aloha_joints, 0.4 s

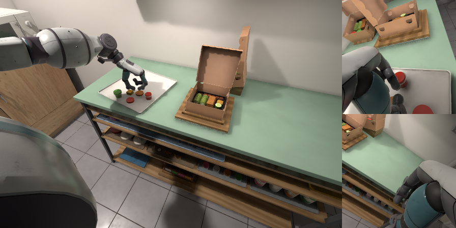R joints 149 81 -97 141 -96 70 -138, 523 -251 291, 0 0 -100, 93 38 1, 22, tips 21 36 153, 30 80 154, 6 79 154. L joints -2 89 21 82 130 -63 -63, 584 667 56, -9 -12 -99, -72 69 -2, 1, tips 24 -42 134, 27 -74 136, 9 -54 93. Torso joints 365. Base. Head 44 44. Camera 217 56 538, 52 50 -69, 69 -72 0
[-0.040, 1.549, 0.371, 1.435, 2.264, -1.100, -1.102, 0.01, 0.024, -0.042, 0.134, 0.027, -0.074, 0.136, 0.009, -0.054, 0.093, 2.601, 1.416, -1.689, 2.468, -1.674, 1.227, -2.412, 0.19, 0.021, 0.036, 0.153, 0.030, 0.080, 0.154, 0.006, 0.079, 0.154, 0.365, 0.000, 0.000, 0.000, 0.767, 0.767]

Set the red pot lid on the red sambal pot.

[-0.033, 1.309, 0.611, 1.554, 1.931, -1.205, -1.033, 0.22, 0.024, -0.024, 0.134, 0.025, -0.092, 0.135, 0.009, -0.054, 0.093, 2.599, 1.416, -1.690, 2.466, -1.675, 1.226, -2.414, 0.19, 0.021, 0.037, 0.153, 0.030, 0.080, 0.154, 0.006, 0.079, 0.154, 0.365, 0.000, 0.000, 0.000, 0.766, 0.766]
